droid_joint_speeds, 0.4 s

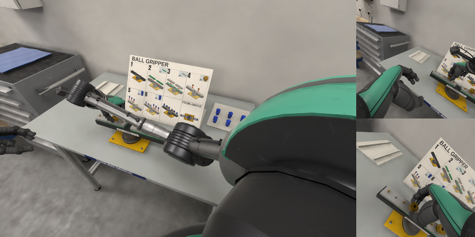R joints 45 6 -31 73 -12 -101 76, 597 -173 119, 1 0 -100, 54 -84 0, 22, tips 15 29 124, 24 65 126, 6 66 125, -10 43 56, -22 42 51. L joints 35 13 -6 78 61 -73 12, 589 93 183, -15 -75 -64, -98 20 0, 40, tips 15 -19 124, 24 -75 125, 7 -74 125, -10 -40 66, -22 -39 59. Torso joints 366. Base. Head -42 43. Camera 74 -55 568, 52 -49 -70, -67 -74 2

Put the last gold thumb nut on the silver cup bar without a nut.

[-0.09, 0.17, -0.02, 0.22, 0.22, 0.24, -0.43, 0.58, 0.000, -0.025, 0.000, -0.001, 0.034, -0.002, 0.000, 0.028, 0.000, 0.001, -0.005, 0.008, -0.001, -0.002, 0.006, 0.01, 0.00, 0.00, -0.01, 0.00, 0.00, 0.00, 0.58, 0.000, 0.000, 0.000, 0.000, 0.000, 0.000, 0.000, 0.000, 0.000, 0.000, 0.000, 0.000, 0.000, 0.000, 0.000, 0.000, 0.000, 0.000, 0.000, 0.00, 0.00]
